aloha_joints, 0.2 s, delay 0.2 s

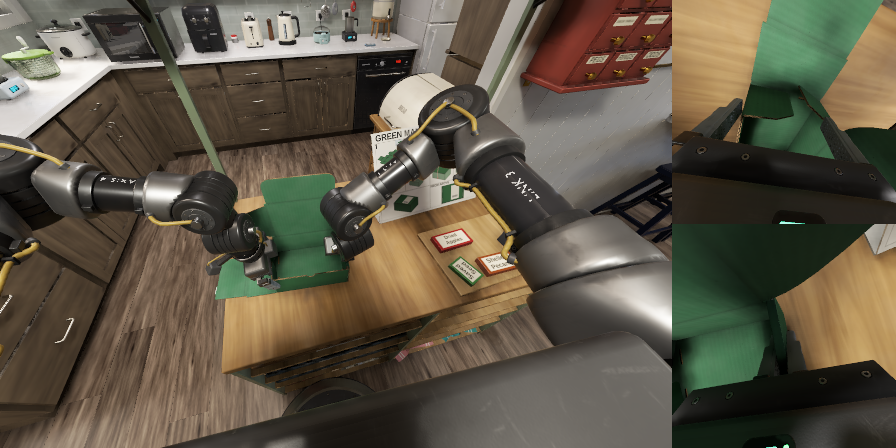R joints 97 7 -124 116 -67 -37 20, 527 -111 885, 50 -2 -86, -3 -100 0, 9. L joints 95 20 -108 119 -66 -18 102, 485 93 918, 22 -16 -96, 97 10 20, 110. Torso joints 756. Base. Head -11 49. Camera 146 -16 1450, 64 -13 -76, -20 -98 0
[1.665, 0.343, -1.884, 2.080, -1.150, -0.311, 1.775, 1.00, 1.699, 0.129, -2.163, 2.030, -1.177, -0.642, 0.357, 0.09, 0.756, 0.000, 0.000, 0.000, -0.199, 0.849]

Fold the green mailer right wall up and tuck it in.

[1.652, 0.347, -1.886, 2.051, -1.142, -0.273, 1.751, 1.00, 1.657, 0.137, -2.175, 1.988, -1.143, -0.666, 0.305, 0.08, 0.755, 0.000, 0.000, 0.000, -0.198, 0.849]
